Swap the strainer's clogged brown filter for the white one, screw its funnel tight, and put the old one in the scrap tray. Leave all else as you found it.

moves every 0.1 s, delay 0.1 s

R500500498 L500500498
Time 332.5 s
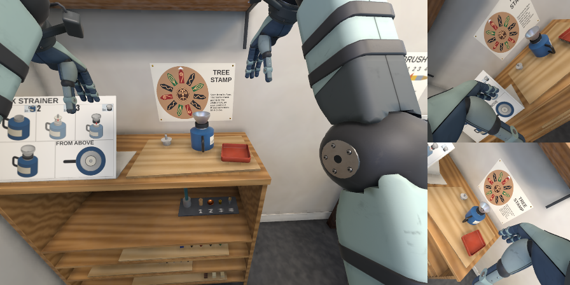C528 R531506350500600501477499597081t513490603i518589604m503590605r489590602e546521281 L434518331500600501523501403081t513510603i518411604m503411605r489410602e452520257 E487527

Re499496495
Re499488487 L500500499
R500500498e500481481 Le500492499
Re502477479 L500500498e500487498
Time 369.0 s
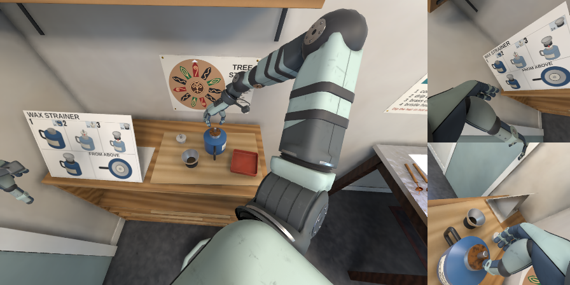C553 R506618366500600500401500485036t513516605i517564605m503564605r490565602e557526324 L389588285500600501570501428081t513510603i518411604m503411605r489410602e403529201 E456552

hold
hold
hold
R502507497t500503500i500497500m500497500r500497500
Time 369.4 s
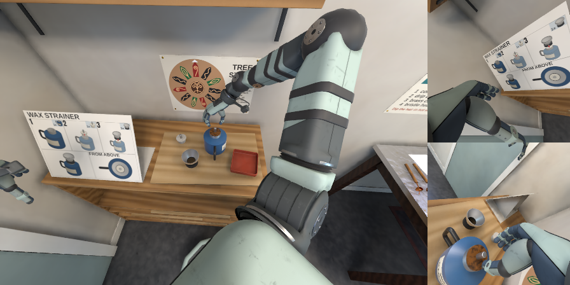C553 R505617366500600500401500485037t513515605i517564605m503565605r490565602e557526324 L389588285500600501570501428081t513510603i518411604m503411605r489410602e403529201 E456552

R503514496t500504500i500498500m500499500r500493500
R502516496t500501500m500499500r500499500e502510507
R501513497t500503500i500497500m500497500r500498500e502509506
R501512498t500505500i500495500m500495500r500496500
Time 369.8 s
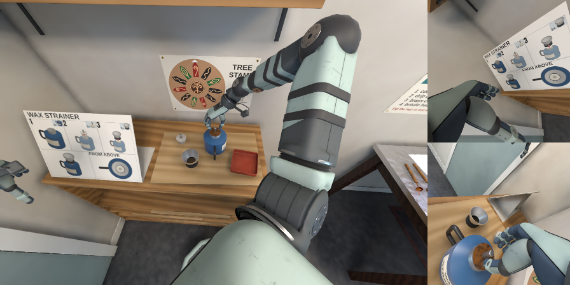C553 R506623365500600500401500485033t513517605i517562605m503563605r490562602e557528326 L389588285500600501570501428081t513510603i518411604m503411605r489410602e403529201 E456552

R500510498i500495500m500495500
R500506499t500505500i500495500m500495500r500495500
Rt500505500i500495500m500495500r500495500
Ri500495500m500495500r500495500
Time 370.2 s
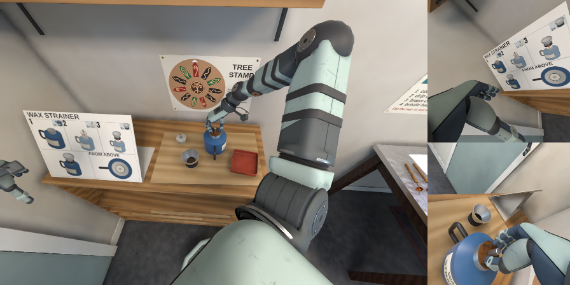C553 R506627365501600500401500485021t513523605i517556605m503557605r490556602e557530328 L389588285500600501570501428081t513510603i518411604m503411605r489410602e403529201 E456552

Rt500504500i500495500m500495500r500495500
R500499498t500505500i500494500m500495500r500495500
Rt500505500i500494500m500495500r500495500
Rt500505500i500494500m500495500r500495500
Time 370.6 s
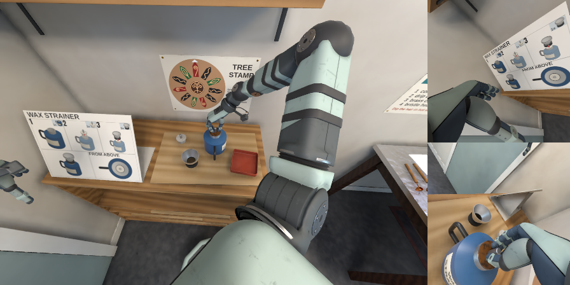C553 R506627365500600500401500485010t513528605i517549606m503551605r490550602e557530328 L389588285500600501570501428081t513510603i518411604m503411605r489410602e403529201 E456552

Rt500505500i500494500m500495500r500495500
Rt500504499i500497499m500499499r500494500
Rt500511496i500495497m500498498
Rt501517493i500492495m500496497
